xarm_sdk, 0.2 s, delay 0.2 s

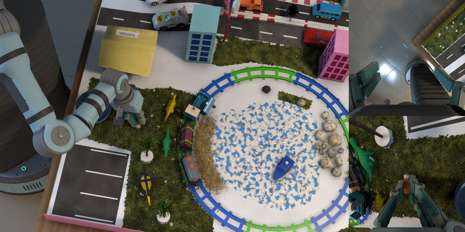R 284 -456 22, 18 -22 -96, -61 74 -28, 13. L 552 212 189, 0 0 -100, 0 -100 0, 120. Camera -81 -1031 1653, 26 29 -92, 81 -58 4
right.set_servo_cartesian([283.9, -455.7, 21.8, -163.7, 0.0, -140.7])
right.set_gripper_position(92)
left.set_servo_cartesian([552.3, 211.9, 188.9, -180.0, 0.1, 0.0])
left.set_gripper_position(850)

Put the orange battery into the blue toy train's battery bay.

right.set_servo_cartesian([298.6, -454.9, 64.8, -150.7, 8.5, -158.6])
right.set_gripper_position(62)
left.set_servo_cartesian([552.4, 211.8, 188.9, -180.0, 0.1, 0.0])
